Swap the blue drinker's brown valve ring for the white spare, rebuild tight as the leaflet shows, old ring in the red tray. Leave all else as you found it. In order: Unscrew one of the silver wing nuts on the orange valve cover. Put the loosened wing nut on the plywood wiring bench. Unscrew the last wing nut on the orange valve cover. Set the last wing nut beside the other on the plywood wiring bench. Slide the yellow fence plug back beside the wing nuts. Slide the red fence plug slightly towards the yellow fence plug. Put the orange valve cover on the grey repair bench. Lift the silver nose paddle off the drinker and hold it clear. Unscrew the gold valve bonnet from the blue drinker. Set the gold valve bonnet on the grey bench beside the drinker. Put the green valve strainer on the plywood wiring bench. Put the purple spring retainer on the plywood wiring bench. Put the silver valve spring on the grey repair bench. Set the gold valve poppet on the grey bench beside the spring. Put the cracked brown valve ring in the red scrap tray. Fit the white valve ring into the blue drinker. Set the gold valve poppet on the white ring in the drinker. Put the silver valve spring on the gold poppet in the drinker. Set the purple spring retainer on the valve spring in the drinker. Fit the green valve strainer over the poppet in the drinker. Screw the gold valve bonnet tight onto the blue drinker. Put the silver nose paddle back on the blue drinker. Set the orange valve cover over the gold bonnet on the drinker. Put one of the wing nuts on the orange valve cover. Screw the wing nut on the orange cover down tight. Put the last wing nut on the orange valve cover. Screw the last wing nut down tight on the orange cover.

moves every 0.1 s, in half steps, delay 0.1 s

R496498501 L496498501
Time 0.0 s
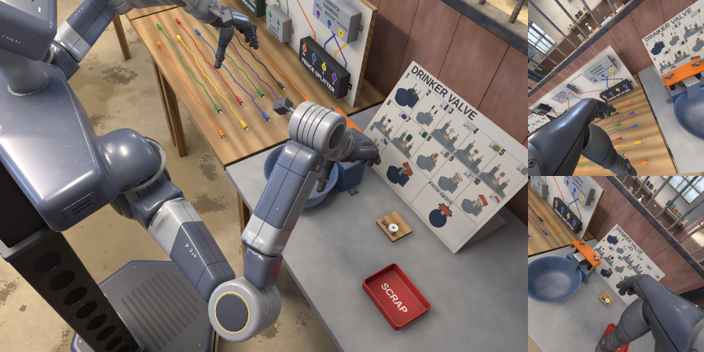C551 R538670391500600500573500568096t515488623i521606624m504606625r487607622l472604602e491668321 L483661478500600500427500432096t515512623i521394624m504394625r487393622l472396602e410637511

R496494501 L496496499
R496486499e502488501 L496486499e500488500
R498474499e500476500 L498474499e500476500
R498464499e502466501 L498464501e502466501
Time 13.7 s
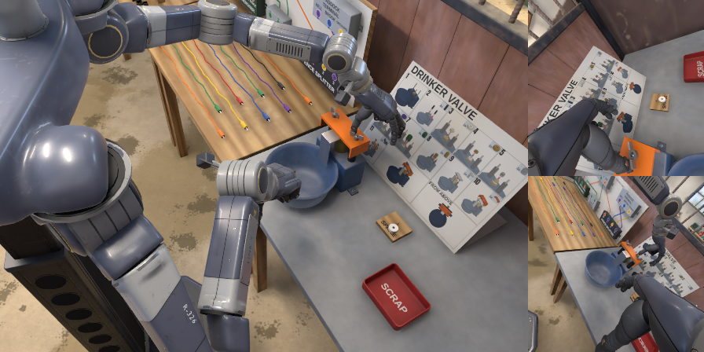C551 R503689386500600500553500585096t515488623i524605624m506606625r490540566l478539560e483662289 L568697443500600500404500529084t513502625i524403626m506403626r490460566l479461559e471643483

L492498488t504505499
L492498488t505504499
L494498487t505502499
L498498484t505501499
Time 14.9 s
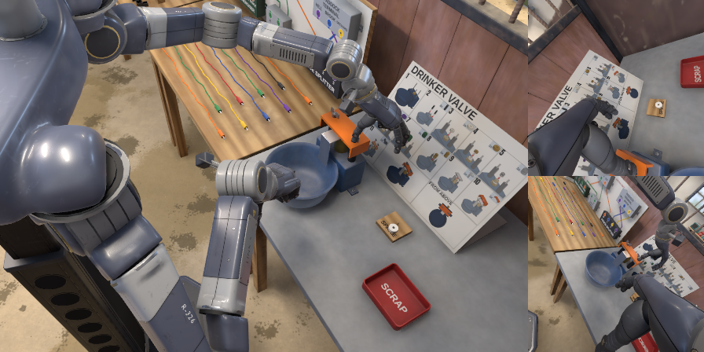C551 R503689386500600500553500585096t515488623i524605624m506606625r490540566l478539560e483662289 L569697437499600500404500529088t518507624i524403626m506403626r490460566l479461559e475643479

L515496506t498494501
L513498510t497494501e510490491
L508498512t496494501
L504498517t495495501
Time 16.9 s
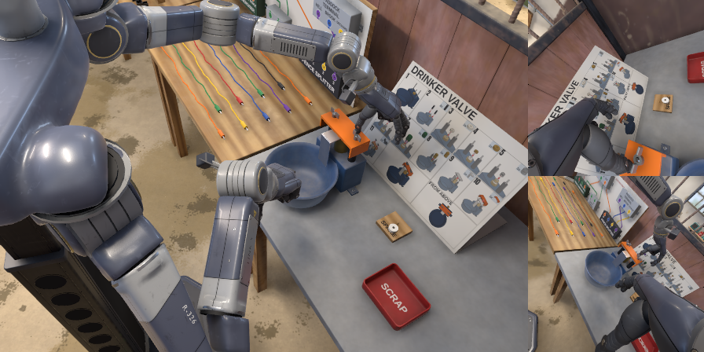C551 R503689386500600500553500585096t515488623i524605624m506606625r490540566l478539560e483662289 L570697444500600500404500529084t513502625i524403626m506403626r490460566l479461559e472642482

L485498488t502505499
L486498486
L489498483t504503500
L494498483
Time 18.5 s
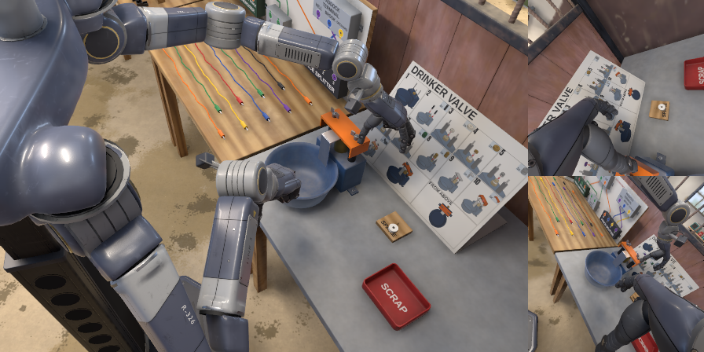C551 R503689386500600500553500585096t515488623i524605624m506606625r490540566l478539560e483662289 L572697437500600500404500529085t520503625i524403626m506403626r490460566l479461560e476641477

L502498516t494497500
L499498519t494498500
L495500519t494500500
L491500518t493501499
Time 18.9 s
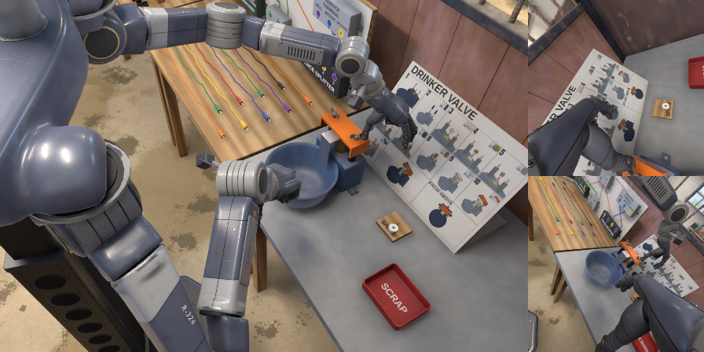C551 R503689386500600500553500585096t515488623i524605624m506606625r490540566l478539560e483662289 L574696440500600500404500529081t519499625i524403626m506403626r490460566l479461559e476641477

L487500516t493503499
L485498516t494504499
L482498512t496506499
L480500507t497507499
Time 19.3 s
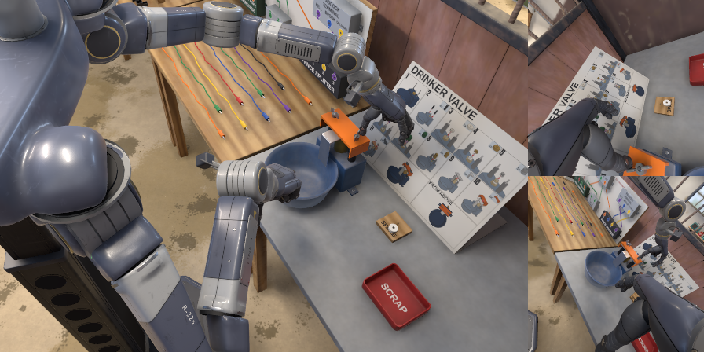C551 R503689386500600500553500585096t515488623i524605624m506606625r490540566l478539560e483662289 L572696443500600500404500528080t514498625i524403626m506403626r490460566l479461560e474642480

L480500503t498508498
L480498496t499508498
L481498493t501507499
L483498489t503506499e498496506
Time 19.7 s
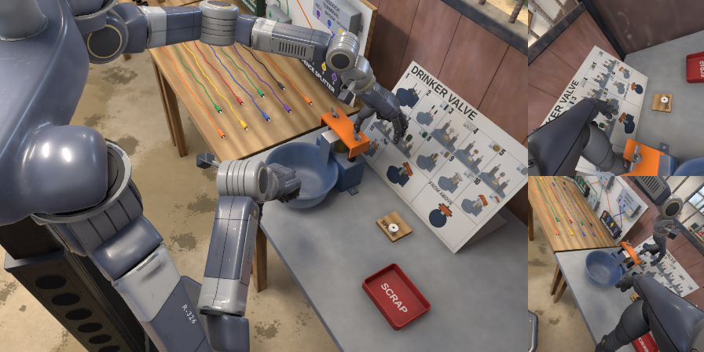C551 R503689386500600500553500585096t515488623i524605624m506606625r490540566l478539560e483662289 L569696444500600500404500529083t511502624i524403626m506403626r490460566l479461560e472643482

L486498486
L491498484t505503500
L494498483t506503500
L497498480
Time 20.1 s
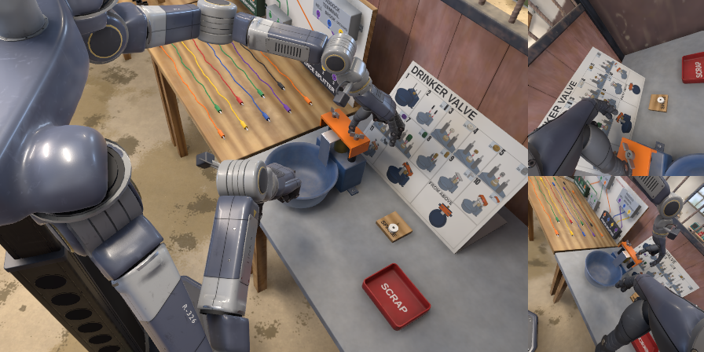C551 R503689386500600500553500585096t515488623i524605624m506606625r490540566l478539560e483662289 L567696442500600500404500529087t510505623i524403626m506403626r490460566l479461559e471643483

L502498479t507500500
L505498481
L509496482t508497501
L510496485t507496501
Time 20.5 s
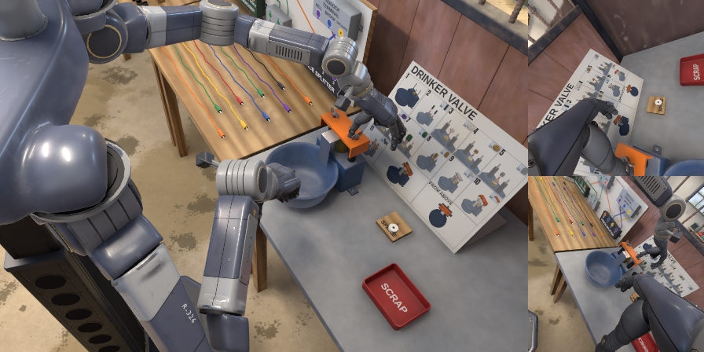C551 R503689386500600500553500585096t515488623i524605624m506606625r490540566l478539560e483662289 L567697439500600500404500529090t513508623i524403626m506403626r490460566l479461559e473643482

L514496486t506495501
L518496492t503494502
L514496497t501494502
Lt499493502
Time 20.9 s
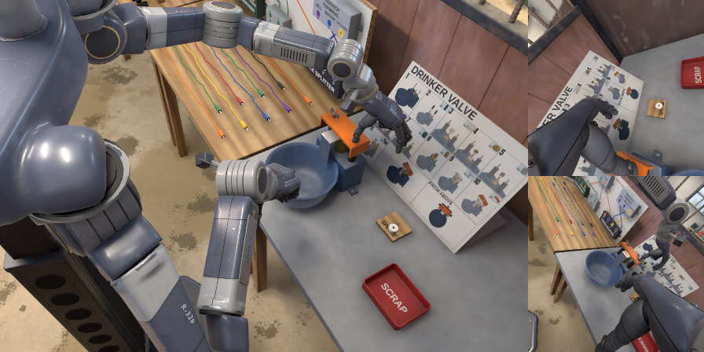C551 R503689386500600500553500585096t515488623i524605624m506606625r490540566l478539560e483662289 L570696436500600500404500529089t520507624i524403626m506403626r490460566l479461559e475642479

Lt497493501
hold
Lt496495500
L499500502t495496500
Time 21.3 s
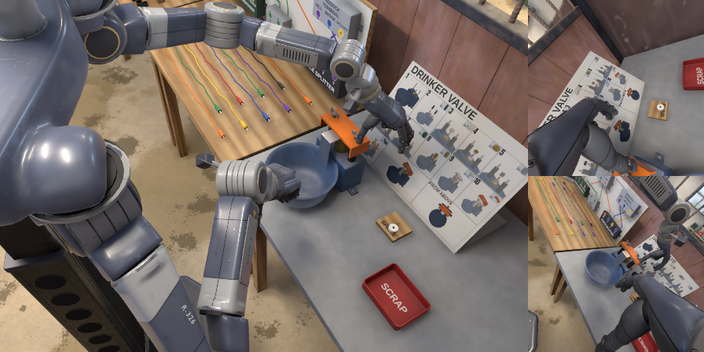C551 R503689386500600500553500585096t515488623i524605624m506606625r490540566l478539560e483662289 L571696436500600500404500529084t519503625i524403626m506403626r490460566l479461559e476642478

L505500504
L509498505t495498500
L510498508t495498500
L508498512
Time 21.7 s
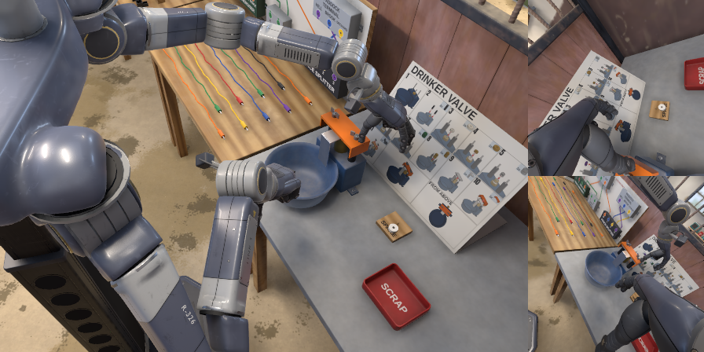C551 R503689386500600500553500585096t515488623i524605624m506606625r490540566l478539560e483662289 L572696437500600500404500529083t517501625i524403626m506403626r490460566l479461559e476642477

L504498517t495499500
L502498518
L496500520
L492500521t495501499
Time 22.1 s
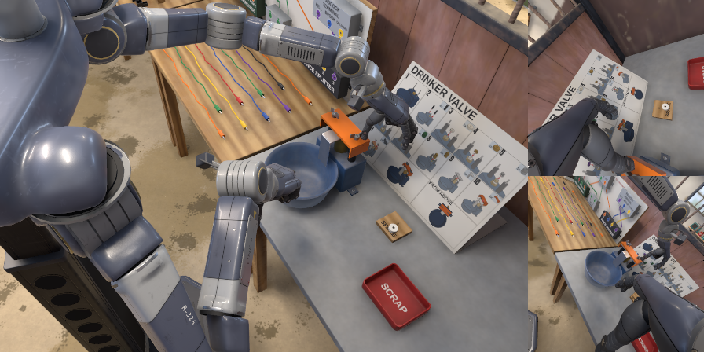C551 R503689386500600500553500585096t515488623i524605624m506606625r490540566l478539560e483662289 L574696439500600500404500529082t516500625i524403626m506403626r490460566l479461559e477642477

L489500517t495502499
L485498516t496504499
L484498513t497505499e490496513
L482500508t497506499
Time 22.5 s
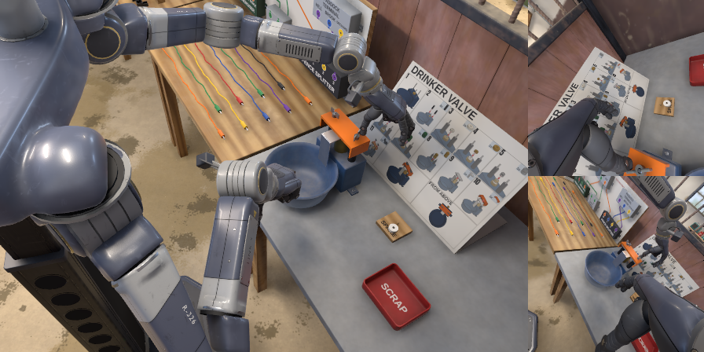C551 R503689386500600500553500585096t515488623i524605624m506606625r490540566l478539560e483662289 L573696443500600500404500529081t514499625i524403626m506403626r490460566l479461560e475642479

L481498505t498506499
L478500502t499507499
L480500496t501507499
L482498491t502506499
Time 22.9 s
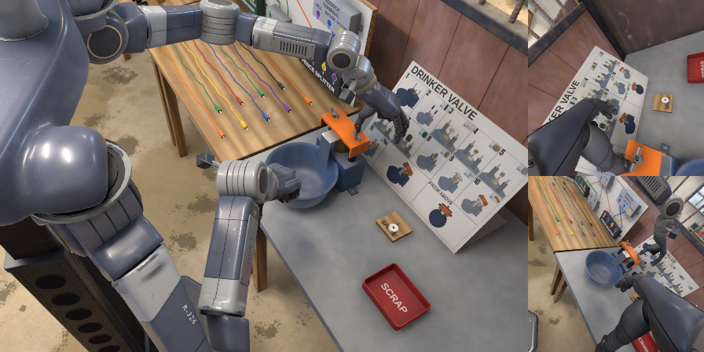C551 R503689386500600500553500585096t515488623i524605624m506606625r490540566l478539560e483662289 L569696444500600500404500529083t511501624i524403626m506403626r490460566l479461559e472642482

L486498486t503506499
L489498485t504505499
L491498484t505504500
L495498481t506503500
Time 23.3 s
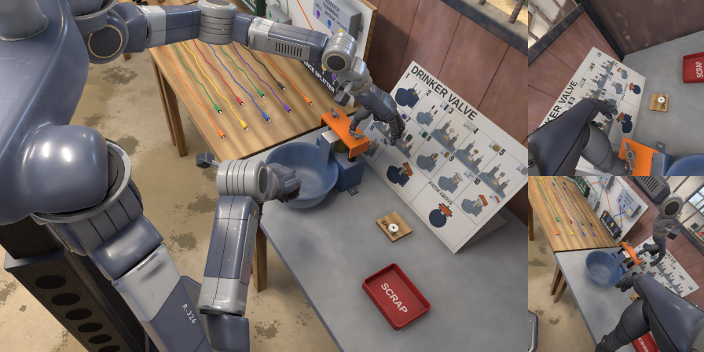C551 R503689386500600500553500585096t515488623i524605624m506606625r490540566l478539560e483662289 L567696442500600500404500529086t511505624i524403626m506403626r490460566l479461559e471643483

L497498480t506501500
L502498479t507500500
L506498479t507498501
L510496480t507497501
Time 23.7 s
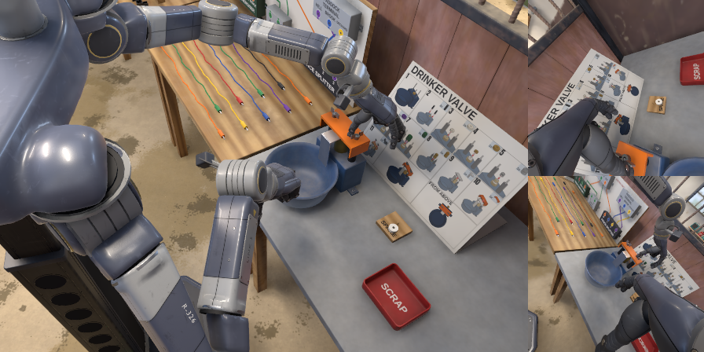C551 R503689386500600500553500585096t515488623i524605624m506606625r490540566l478539560e483662289 L567696439500600500404500529090t512508623i524403626m506403626r490460566l479461559e472643482

L514496486t506495501
L515498489t505493501
L517498496t503492502
L517496500t500492502
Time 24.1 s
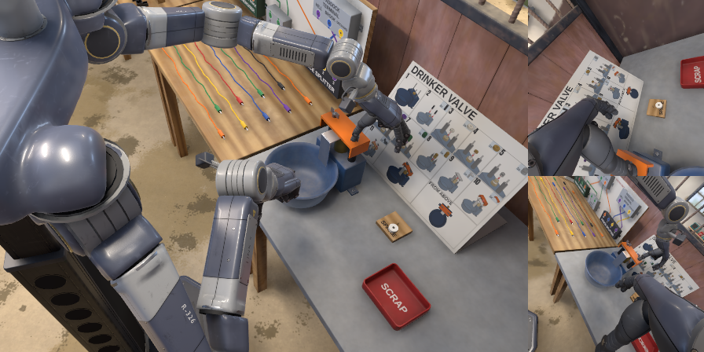C551 R503689386500600500553500585096t515488623i524605624m506606625r490540566l478539560e483662289 L569696437499600500404499529089t519508623i524403626m506403626r490460566l479461559e475642479

L515496506
L512498509t497493501
L508498512t496495501
L505498515t494496500
